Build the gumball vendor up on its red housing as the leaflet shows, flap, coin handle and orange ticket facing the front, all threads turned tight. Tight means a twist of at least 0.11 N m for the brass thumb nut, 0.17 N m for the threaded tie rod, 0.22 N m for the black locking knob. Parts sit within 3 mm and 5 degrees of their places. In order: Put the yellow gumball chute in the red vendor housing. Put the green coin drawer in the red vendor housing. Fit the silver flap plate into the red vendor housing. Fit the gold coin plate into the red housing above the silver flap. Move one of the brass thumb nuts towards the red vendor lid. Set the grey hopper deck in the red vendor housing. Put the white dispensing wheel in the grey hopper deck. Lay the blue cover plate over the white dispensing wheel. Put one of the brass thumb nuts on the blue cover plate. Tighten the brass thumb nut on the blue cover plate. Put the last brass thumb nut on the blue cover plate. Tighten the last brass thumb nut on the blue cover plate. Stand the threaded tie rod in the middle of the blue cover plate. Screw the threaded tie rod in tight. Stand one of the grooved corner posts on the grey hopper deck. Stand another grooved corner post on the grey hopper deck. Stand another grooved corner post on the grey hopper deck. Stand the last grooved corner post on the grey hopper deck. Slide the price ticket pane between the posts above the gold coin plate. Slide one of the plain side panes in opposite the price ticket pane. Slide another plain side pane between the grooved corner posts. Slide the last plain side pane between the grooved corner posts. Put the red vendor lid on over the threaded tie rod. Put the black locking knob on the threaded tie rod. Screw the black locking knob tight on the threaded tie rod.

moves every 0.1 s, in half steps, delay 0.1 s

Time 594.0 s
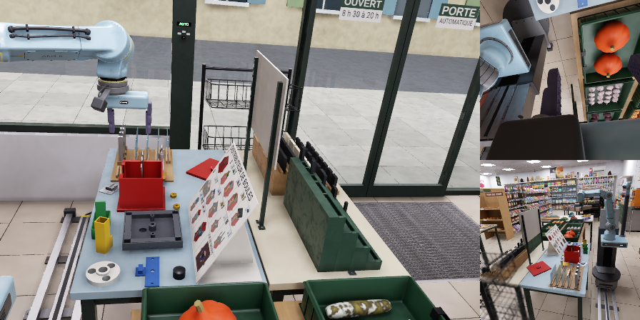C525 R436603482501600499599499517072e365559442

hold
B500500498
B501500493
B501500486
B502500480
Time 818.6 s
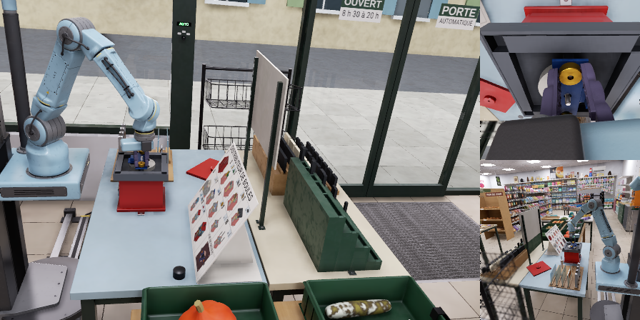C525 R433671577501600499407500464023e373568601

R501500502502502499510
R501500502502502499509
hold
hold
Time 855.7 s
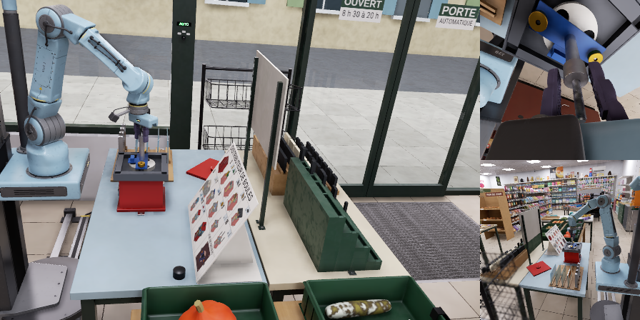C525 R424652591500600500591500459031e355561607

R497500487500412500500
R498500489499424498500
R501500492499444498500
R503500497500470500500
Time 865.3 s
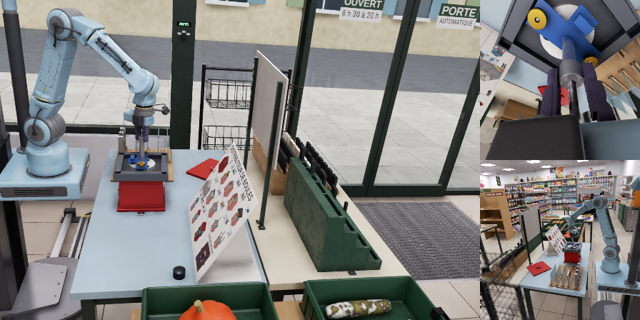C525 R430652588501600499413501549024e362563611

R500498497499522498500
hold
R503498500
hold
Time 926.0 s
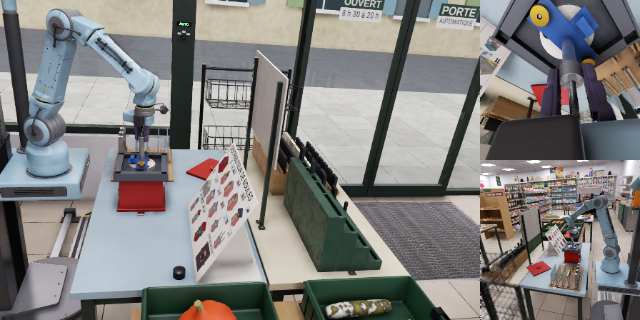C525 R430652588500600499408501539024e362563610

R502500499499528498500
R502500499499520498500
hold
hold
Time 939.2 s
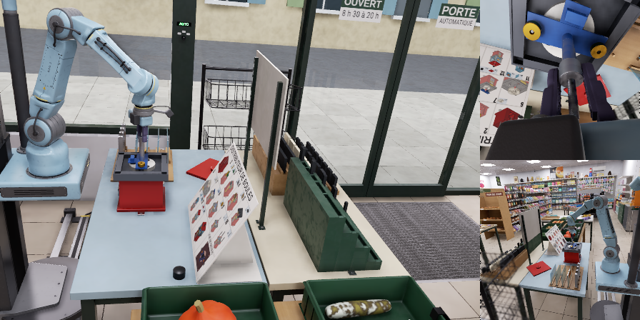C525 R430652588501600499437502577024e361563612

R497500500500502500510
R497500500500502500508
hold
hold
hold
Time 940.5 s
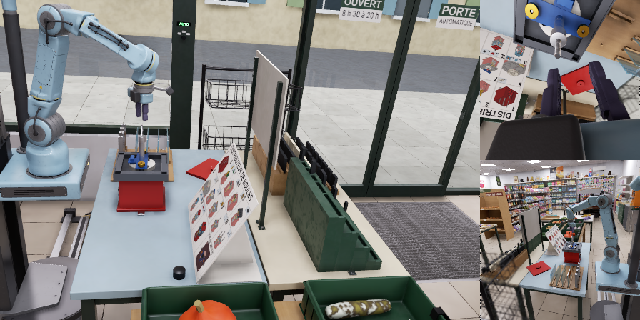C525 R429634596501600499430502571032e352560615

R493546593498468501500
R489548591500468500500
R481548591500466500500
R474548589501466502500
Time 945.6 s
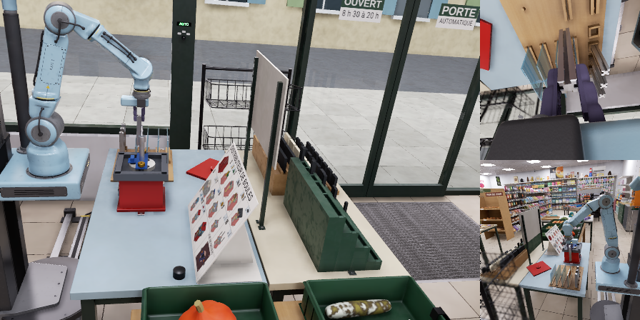C525 R419654645500600500402500481017e354560622

R573466431
R569468427
R565468422
R560466416
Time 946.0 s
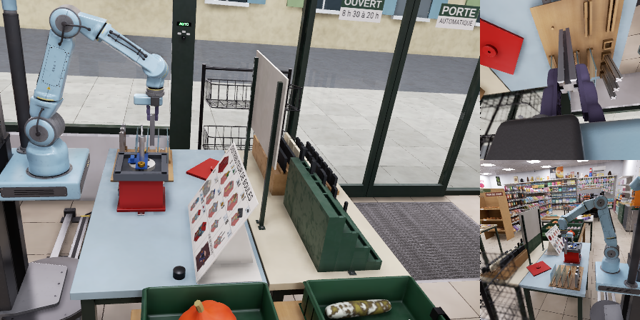C525 R435647628500600501402500481017e361562619

R553466414
R547468411
R545468408499500498500
R538468406
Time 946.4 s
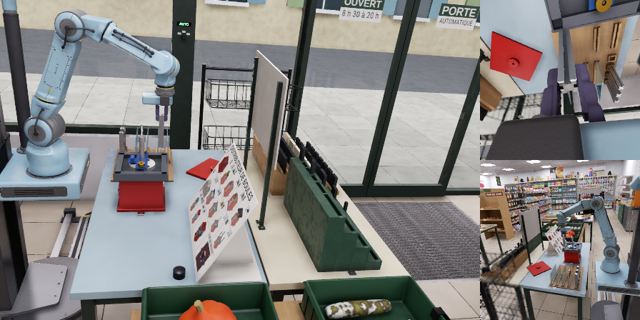C525 R445639609500600500402500481017e367564614

R531468402499502498500
R524470402499502498500
R518474402
R515492407e521514460
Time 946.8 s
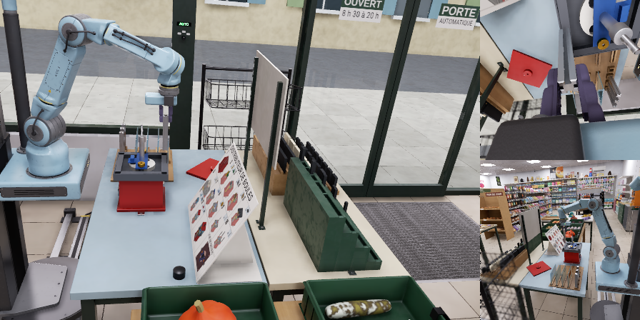C525 R451633587501600500402500482017e373567607

R511518419
R508546442499500498500
R505560472
R501554492
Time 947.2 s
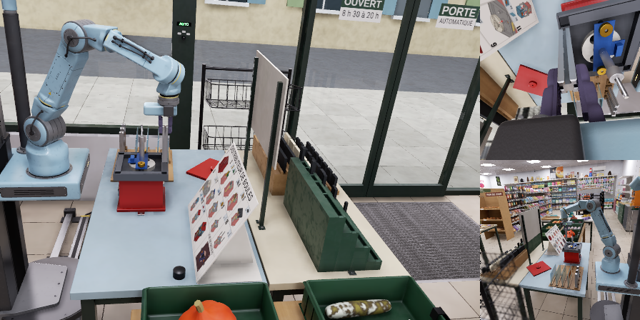C525 R453641575501600499402501482017e377570601

R500538497
R500520500
hold
hold
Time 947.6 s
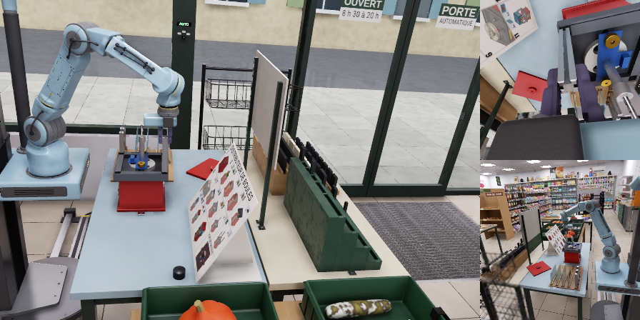C525 R453646574501600499402501482017e379571601

hold
R498502501498502501500
R497504503
R498508501
R500510500
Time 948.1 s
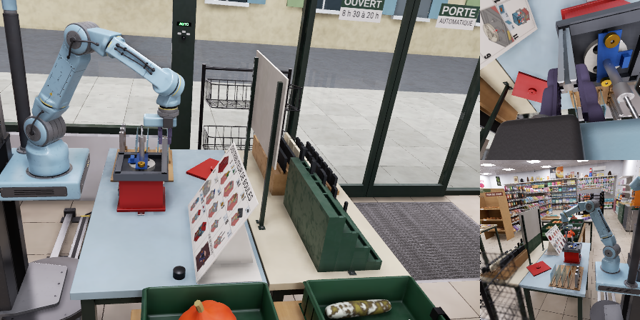C525 R452647575501600498401500483017e379571601

R500510500
R500508500
R498510501
R500510500
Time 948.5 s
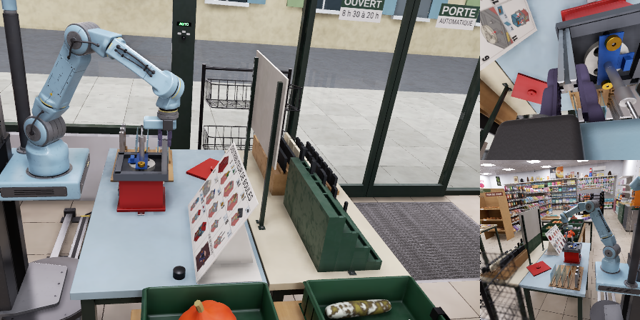C525 R452650575501600498401500483017e379571601

R500508500
R500508500
R498506501
hold
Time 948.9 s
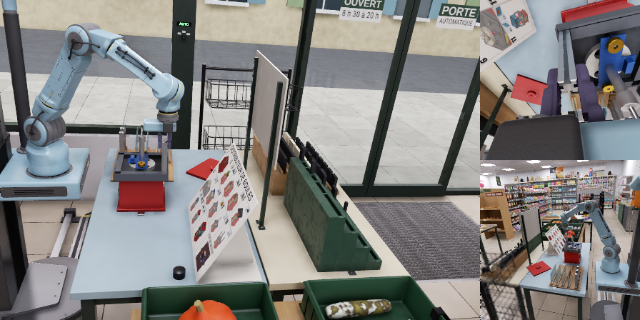C525 R452651574501600498401500483017e380572601

R500500500
hold
hold
R500500500500500500510
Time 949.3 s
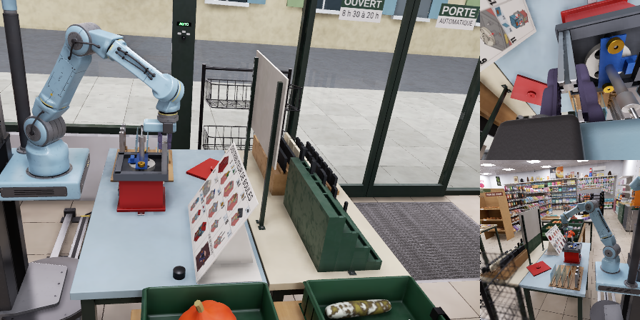C525 R452652574501600498401500483017e380572601

R498500501500500500508
hold
hold
R503492500
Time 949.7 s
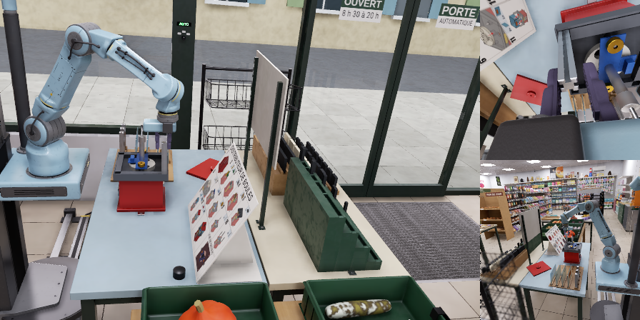C525 R452652575501600498401500483025e380572601

R506478500
R504454502
R503426500
R494412511
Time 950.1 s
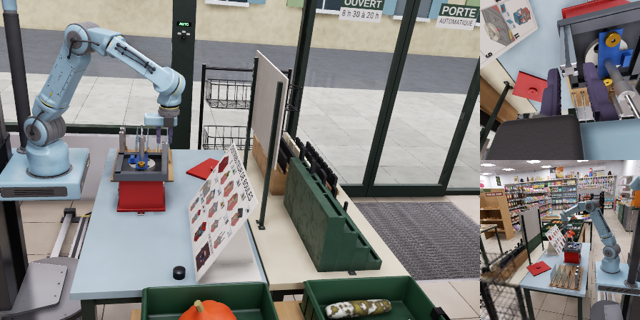C525 R453642575501600498401500483025e378570602

R482412529
R467436550
R453480570
R446516584500500500505
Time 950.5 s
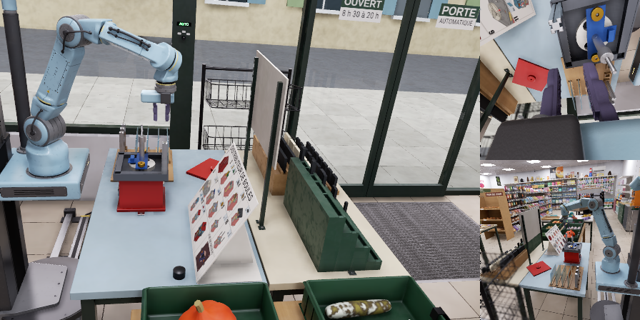C525 R446629585501600498401500483025e368565607

R444532588
R444538585
R446542584501500502500
R444542585
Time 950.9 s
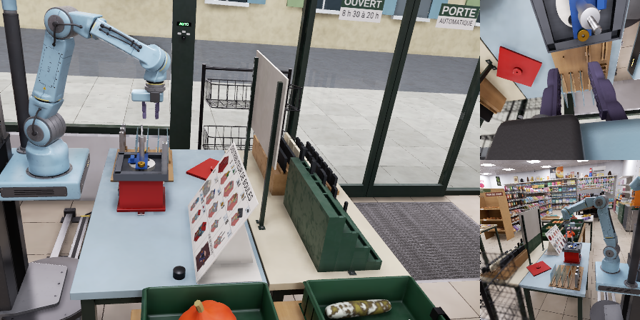C525 R436636602501600498401501483030e359562613

R446540584
R446540584
R446542584
R447542583
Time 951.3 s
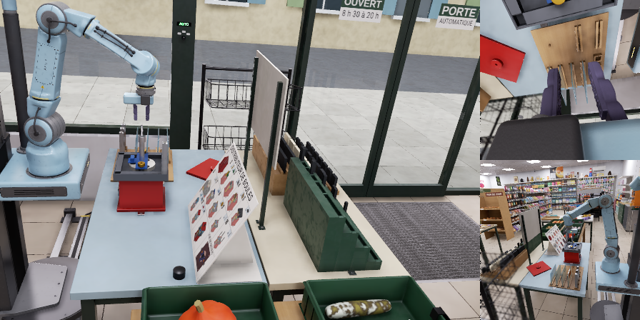C525 R423646623501600498401501483030e349559618

R446540584
R446542584
R446542584
R446540584
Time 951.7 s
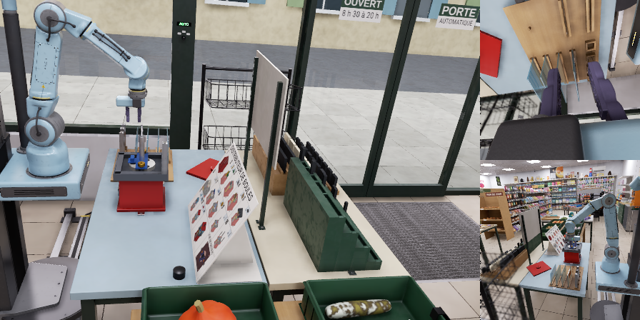C525 R411655641501600499401501483030e346559621

R446540584
R445542583
R446542584
R449542579
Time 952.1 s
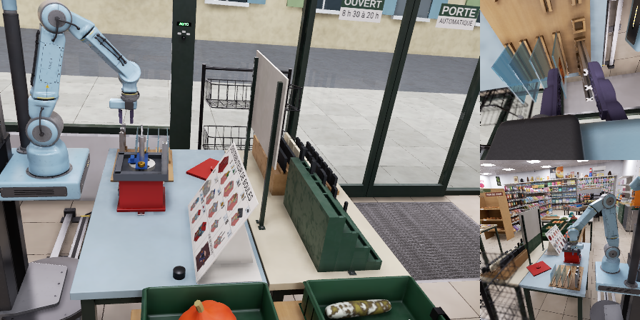C525 R400663657501600499401501483030e347559624

R457546569
R468546549
R484540524
R497526505
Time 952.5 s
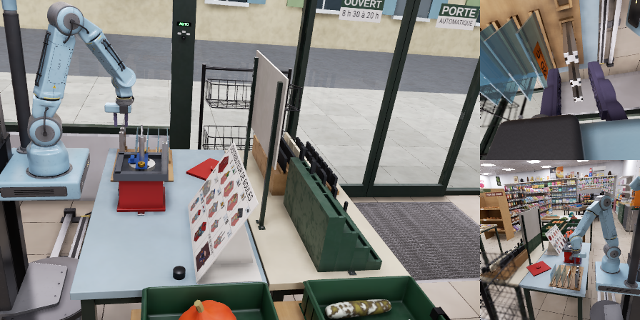C525 R392674671501600499401501483030e355562631

R500512500
R500502500
hold
hold
R500512497e514504498
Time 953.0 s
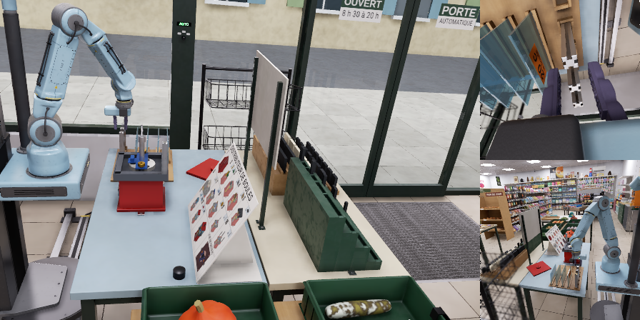C525 R392676671501600499402501483030e356562632

R500526497503500500500
R503536497
R499536498500500500500
R497528500
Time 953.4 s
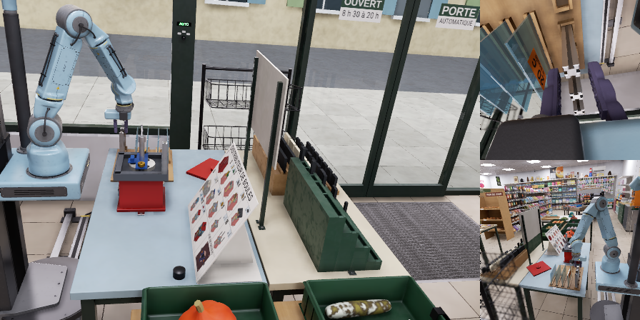C525 R392680670501600501402501483030e361563633

R496516498
R496506498
hold
hold
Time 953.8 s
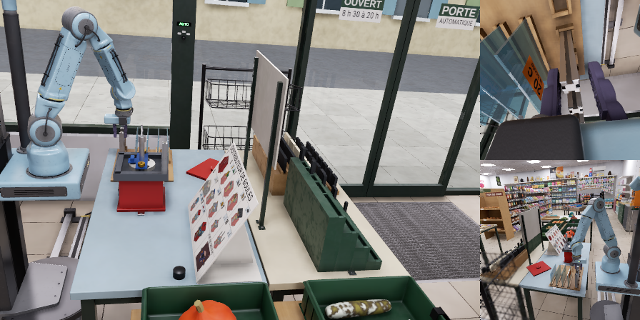C525 R391685670501600500401501483030e364565635

R500500500500500500469
hold
hold
hold
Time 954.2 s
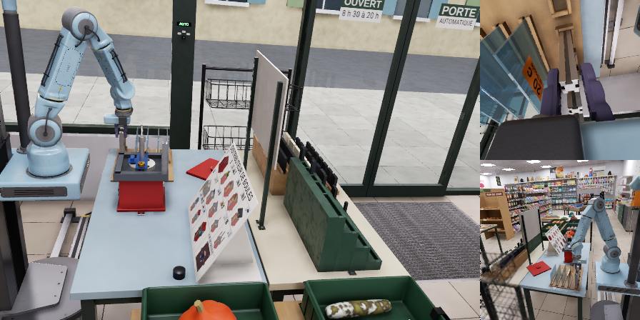C525 R391685670501600500401501483018e364565635

hold
hold
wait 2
R501482502
R500462500
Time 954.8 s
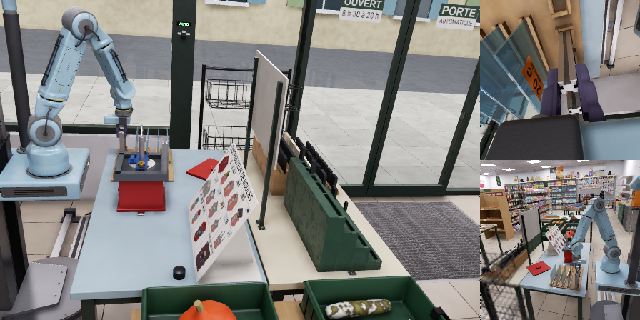C525 R391683670500600500401500483017e363564635

R502434499
R502414499
R502402493
R503400482
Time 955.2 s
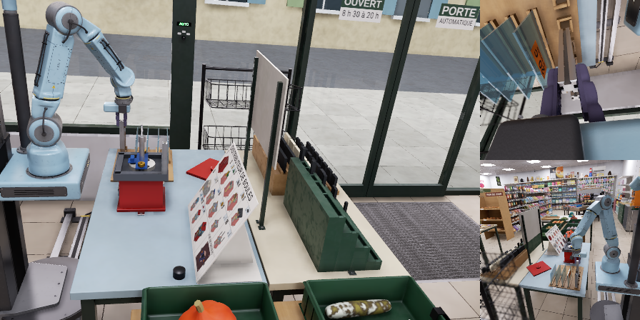C525 R392666669501600500401501483017e348560627

R508406461
R513418441
R520438422
R522458409
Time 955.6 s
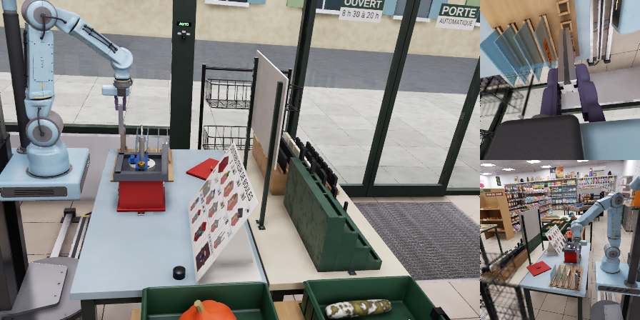C525 R394648657501600500401501483017e332558621

R524472400
R524482397
R523488395
R523488395
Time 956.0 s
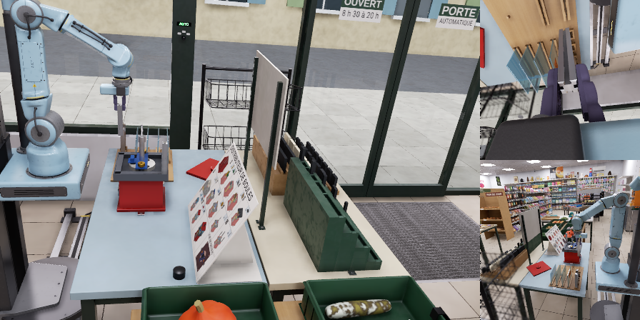C525 R399643636501600500401501483017e327558618

R523486395
R524486394
R524488394
R524488394
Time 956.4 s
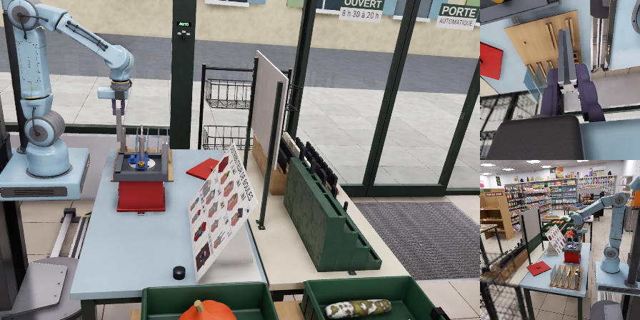C525 R404640613501600500401501483017e328558617

R524488394
R524488397499500498500
R526486395
R524486394
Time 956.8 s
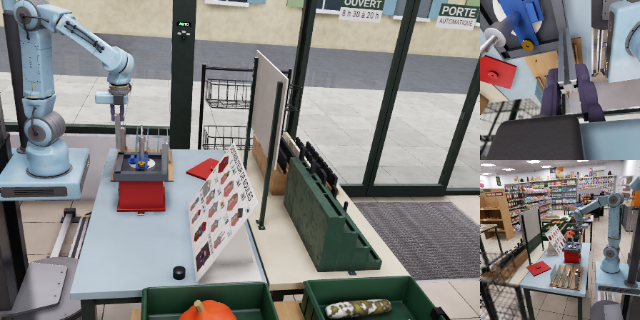C525 R408638593501600500402501483017e333558616

R524492397
R523500401
R516524427
R510546454
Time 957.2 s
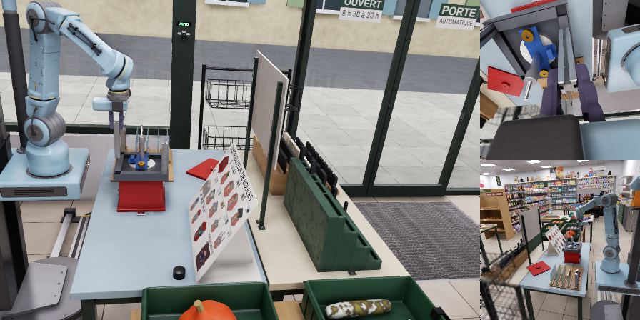C525 R413638570501600500401501483017e347559611

R506548479
R502536493
R498518501
R498506501
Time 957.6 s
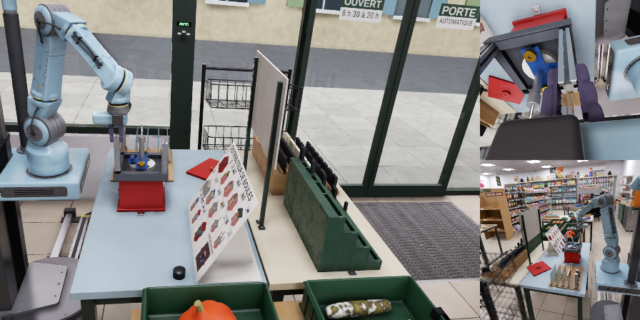C525 R414646567501600499401501483017e352560609

hold
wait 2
R500504500
R500508500
R500510500
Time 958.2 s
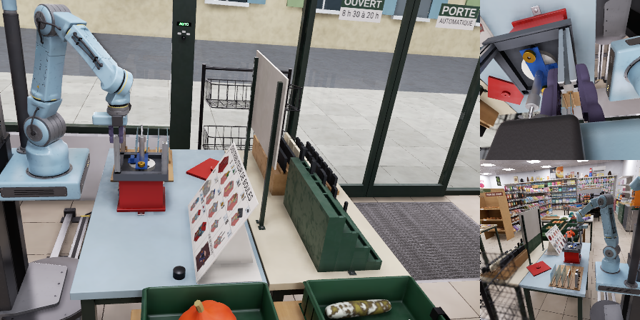C525 R414647568501600499401501483017e352560609

R500510500
R500510500
R501510502
R500508500
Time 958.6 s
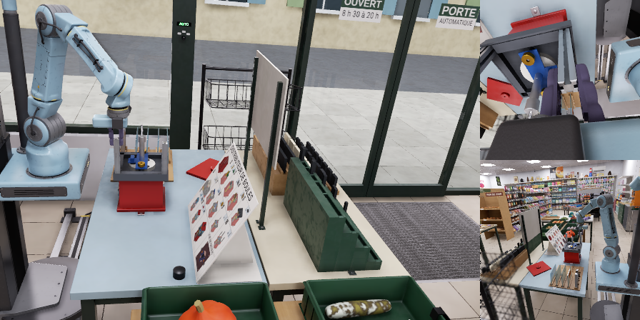C525 R414649568501600499401501483017e354561609

R500508500
R500508500
R500508500
hold
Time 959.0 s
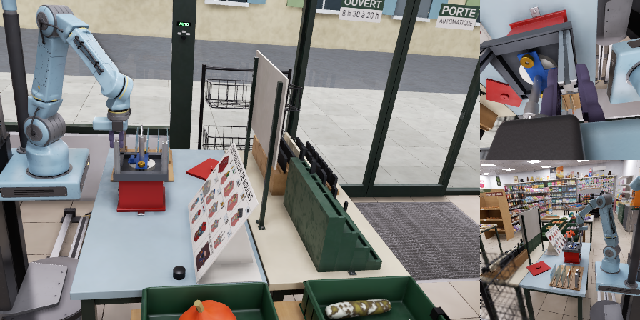C525 R414651568501600499401501483017e354561608

hold
hold
R500500500500500500510
R500500500500500500508
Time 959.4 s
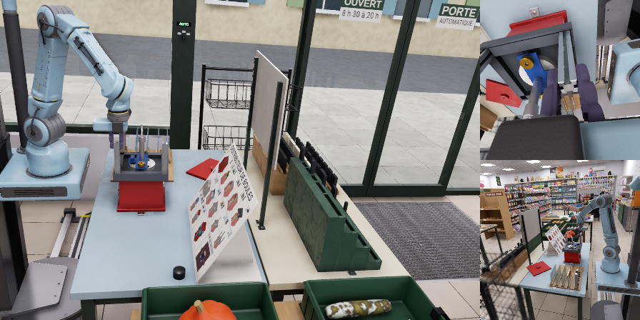C525 R414652568501600499401501483018e355561608

hold
hold
R503492500
R506476500
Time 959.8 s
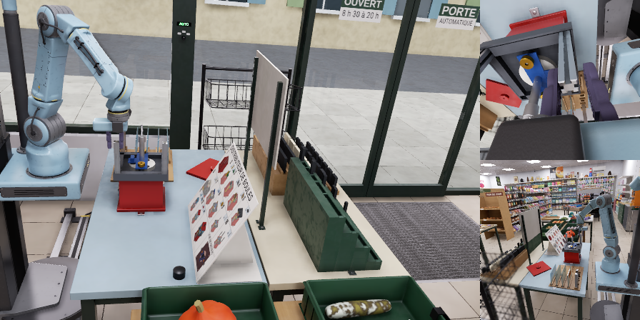C525 R414651568501600499401501483025e354561608

R504452502
R501424502
R504406507
R510402523
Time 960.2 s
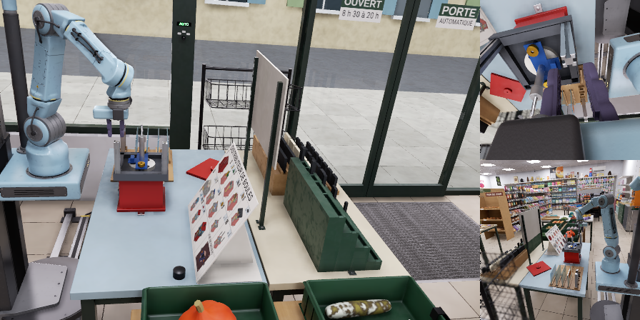C525 R415636568501600499401501483025e349560610

R521430548
R534478576
R541516596498498501504
R536536599
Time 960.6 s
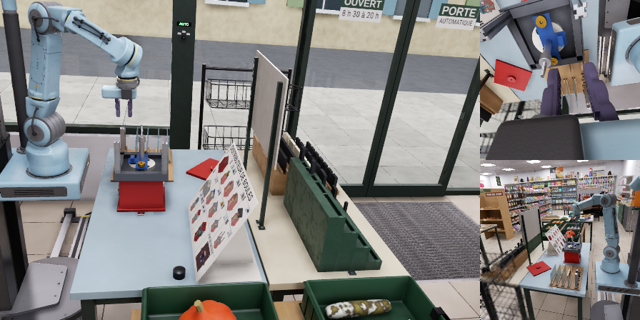C525 R421629583500600499402500482027e347559613

R527540598
R521540601
R514540604
R508540604498498501500
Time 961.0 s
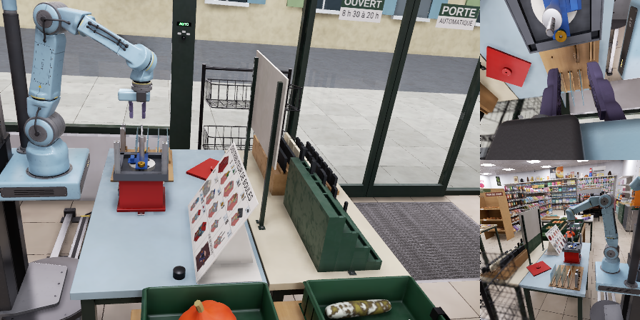C525 R426637605501600498402500482029e350559616

R501540605
R494540606500500500500
R484538601
R479540601
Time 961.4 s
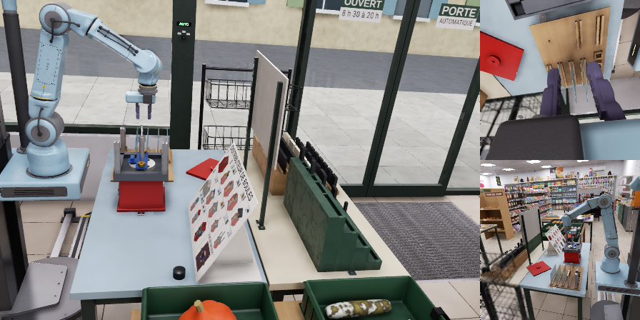C525 R425646628500600498402500482029e352560621

R473540600
R466538598500500497500
R458536595
R450536591
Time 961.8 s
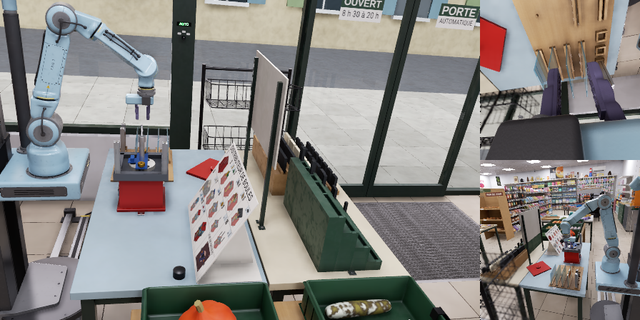C525 R418655650502600497402501482029e353560625

R443538590503500500500
R439538588
R432536580
R427536574
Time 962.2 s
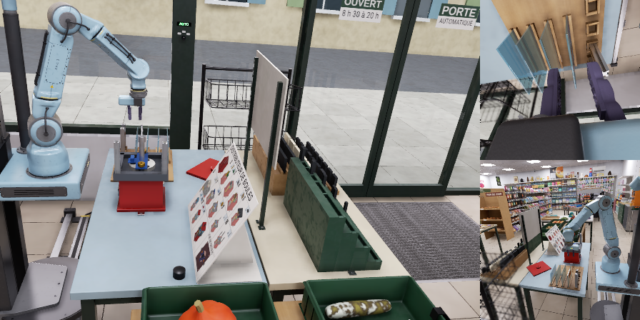C525 R405663669502600498402501482029e353561631

R427538569503500500500
R433540561503502500500
R452540542
R477538520
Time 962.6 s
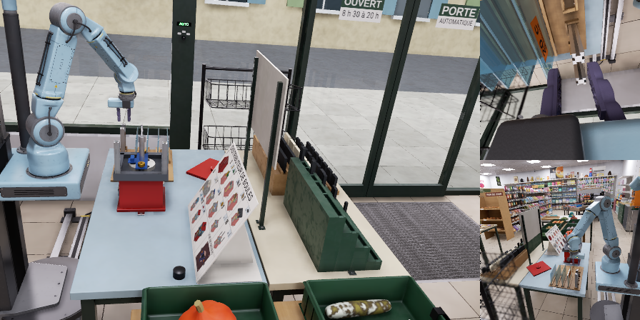C525 R391672682502600499401502483029e354562637

R495528504
R500512500
hold
hold
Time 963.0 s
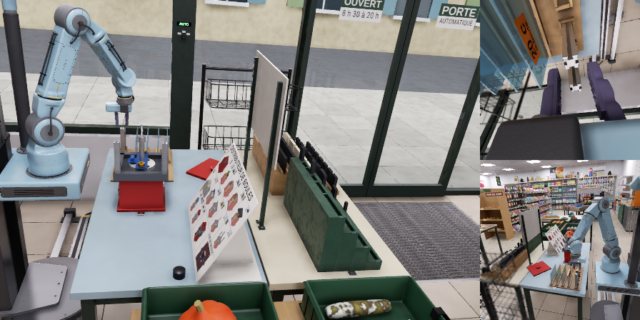C525 R390675682502600500401502483029e356563639

hold
R499514498501500502500
R499528498500498503500
R500536500
R498536501
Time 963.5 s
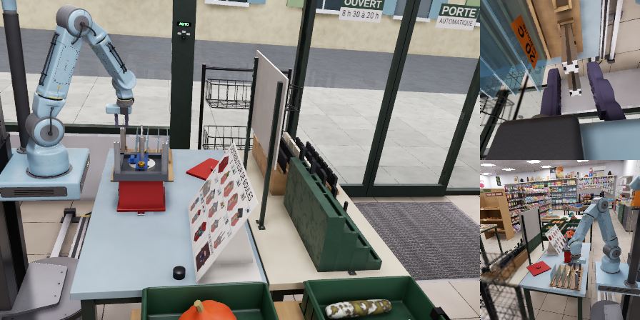C525 R390679682500600500402500482029e359565642

R497528500e523510512
R496518498
hold
hold
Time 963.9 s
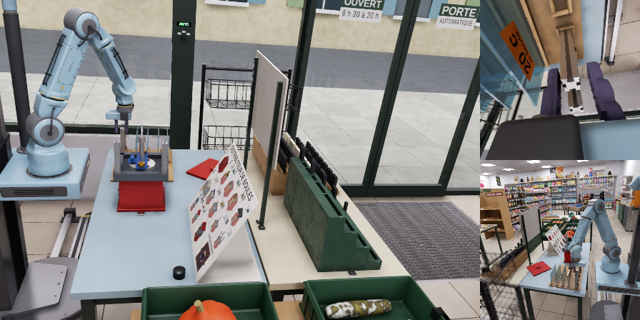C525 R389685682500600500402500482029e363566644

R500500500
R500500500500500500470
hold
hold
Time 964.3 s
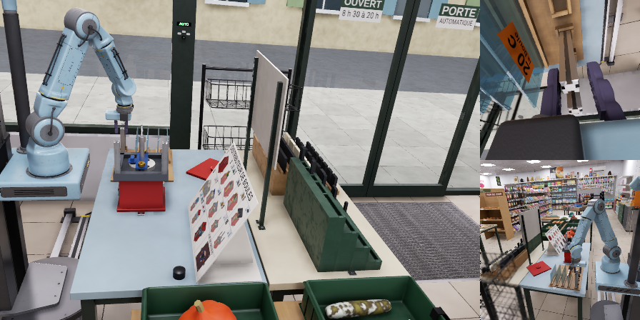C525 R389685682500600500402500482024e363566644

hold
hold
hold
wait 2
R500482500
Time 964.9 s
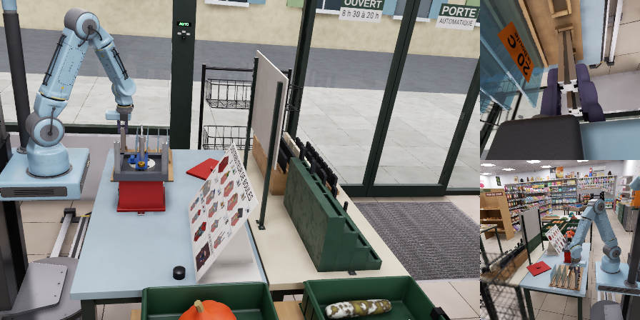C525 R389685682500600500402500482017e363566644

R502460499
R505434496
R508414491
R517408477
